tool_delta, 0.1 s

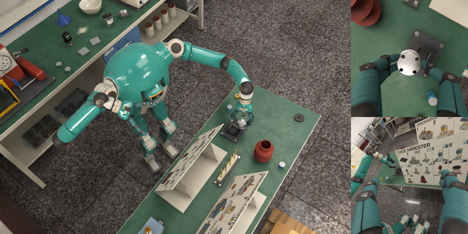R -221 1162 806, 85 51 -12, -35 38 -86, 126, tips 0 -75 146, 12 74 147, -12 74 147. L 261 1443 943, -5 96 -28, -97 3 25, 42, tips 0 30 145, 12 -28 146, -12 -30 146. Base. Camera 1531, -7 82 57, 100 8 0

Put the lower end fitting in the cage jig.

R500500500 L503525500495501514485t500484496i500512497m500513497 B500500500
